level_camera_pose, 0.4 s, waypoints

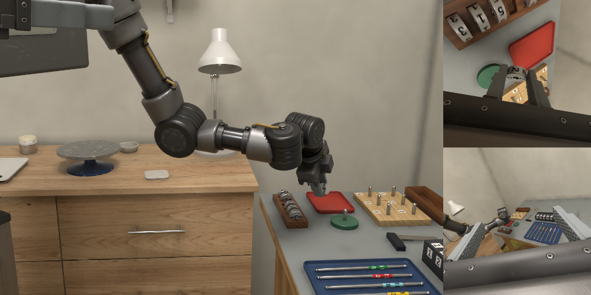R -145 -3 464, 76 7 65, 64 10 -76, 110. L 254 420 1106, 33 82 47, 37 -57 74, 31. Camera 513, 0 28 96, 100 -1 0
R464499366576507565564510424110 L564605527533582547537443574031

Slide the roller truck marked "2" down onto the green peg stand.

L570606522535582545476461589000
